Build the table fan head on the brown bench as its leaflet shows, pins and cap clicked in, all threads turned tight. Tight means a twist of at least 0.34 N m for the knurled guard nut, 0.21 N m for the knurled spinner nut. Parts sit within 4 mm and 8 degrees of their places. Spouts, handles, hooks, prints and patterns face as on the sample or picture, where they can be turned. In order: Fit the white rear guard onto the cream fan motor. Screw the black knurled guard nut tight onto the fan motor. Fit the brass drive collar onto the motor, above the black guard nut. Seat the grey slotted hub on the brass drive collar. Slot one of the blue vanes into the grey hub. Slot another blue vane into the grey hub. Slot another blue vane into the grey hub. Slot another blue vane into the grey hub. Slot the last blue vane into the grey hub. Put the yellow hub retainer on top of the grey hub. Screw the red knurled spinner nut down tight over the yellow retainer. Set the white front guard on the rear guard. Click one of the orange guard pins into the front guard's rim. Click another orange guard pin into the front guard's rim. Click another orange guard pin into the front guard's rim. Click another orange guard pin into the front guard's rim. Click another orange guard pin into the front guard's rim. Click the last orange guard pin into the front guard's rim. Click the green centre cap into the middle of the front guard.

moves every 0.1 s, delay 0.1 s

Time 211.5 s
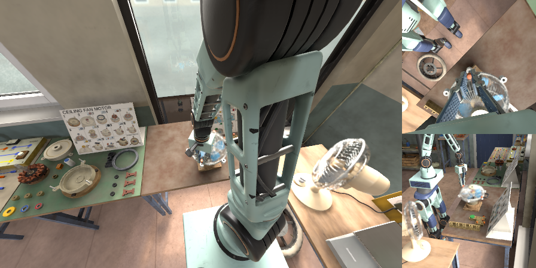C549 R501645336500600500405500533014e513502290

hold
hold
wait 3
R499504500
R499507499
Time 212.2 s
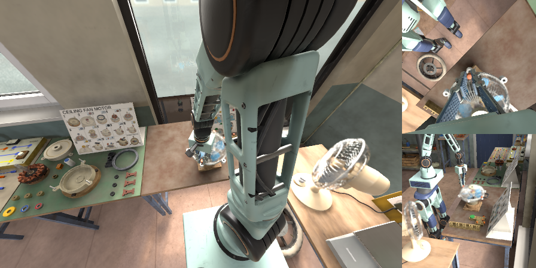C549 R500646336500600500405500533014e513502290

R499508500
R500506500
R500504500
R500504500
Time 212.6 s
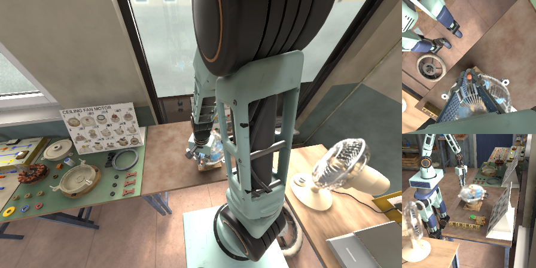C549 R500648336500600500405500533014e511503292

hold
hold
hold
hold
R500505500
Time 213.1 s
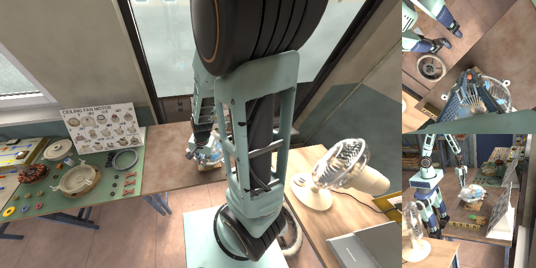C549 R500649336500600500405500533014e511504293

R500510500
R500512500
R500514500
R500513500
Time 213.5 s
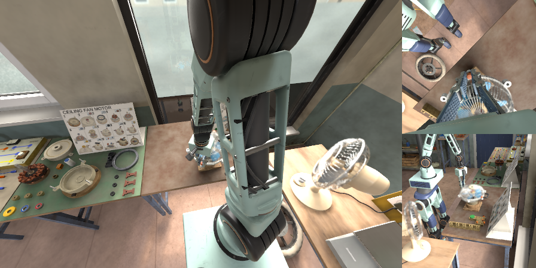C549 R500651336500600501405500532014e510505296

R500515500
hold
hold
R500508500
R500502500499500500511
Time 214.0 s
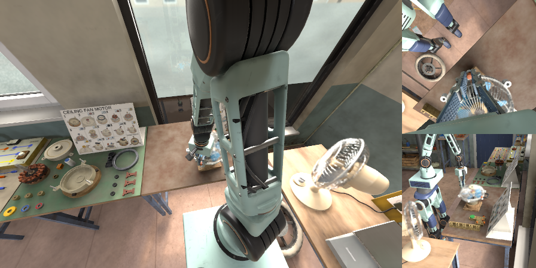C548 R500651337500600501405500532014e509505297

R500500500
hold
hold
R500498500
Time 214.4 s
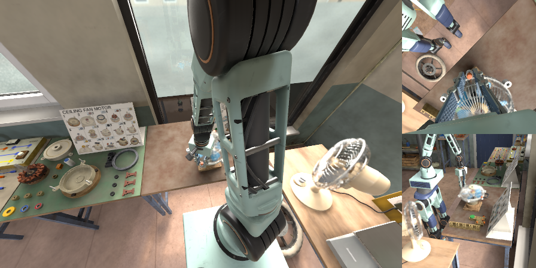C549 R500651336500600500405500532025e510504295

R500489500
R501478502
R505465506
R510457513500501500500
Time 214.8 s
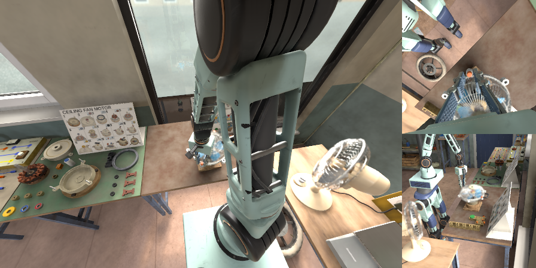C549 R501646336500600500405500532025e513503291

R518460525500502500500
R526470535499502499500
R532486544499502499500
R535498548500503500500
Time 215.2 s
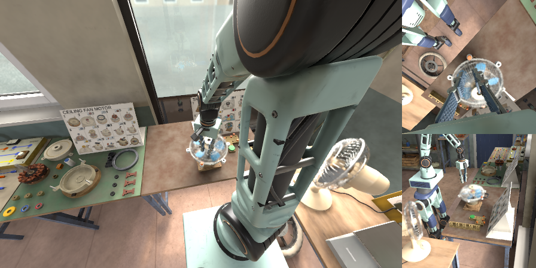C549 R508630346500600500406500534025e519500284

R537506549500503500500e489514540
R536508549500502499500
R536509549501502499500
R536509549501503500500
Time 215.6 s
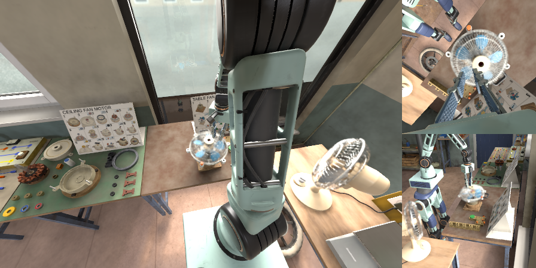C549 R523631368500600499407500538025e516506301

R536509548501503500500
R535510548501502499500
R535512548501502499500
R534516547501503500500
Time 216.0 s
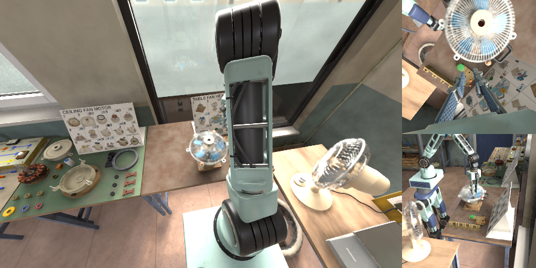C549 R539635389500600499409500541025e519516320

R531525542
R525533535502502500500
R518538526
R511541517
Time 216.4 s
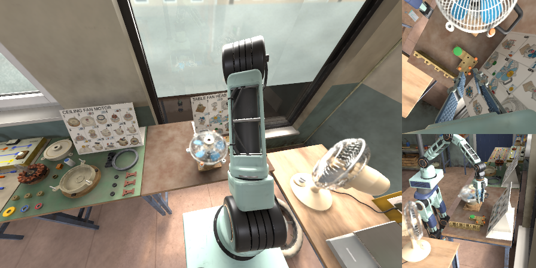C549 R552645407500600499411500545025e526532337

R506544509
R503544505
R500540502
R499536500
